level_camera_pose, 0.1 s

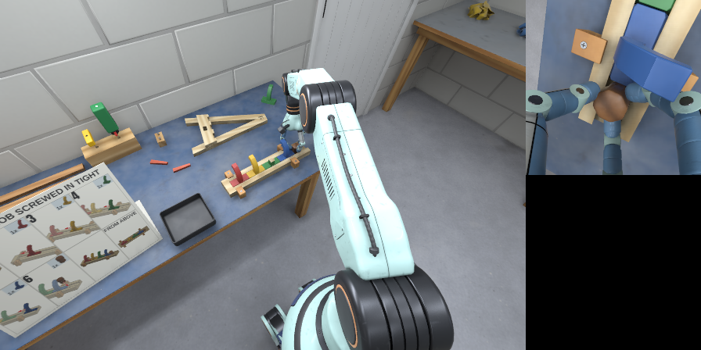R 133 713 645, 11 95 -29, -36 31 88, 28, tips 0 -23 146, 18 11 145, -20 10 145. Base. Camera 760, 0 82 58, 100 0 0
R533678411511595471464531588028t500500500i500500500m500500500 B500500500

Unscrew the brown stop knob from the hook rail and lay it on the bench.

R533678411510595471466531589027t500499500i501501500m499500500
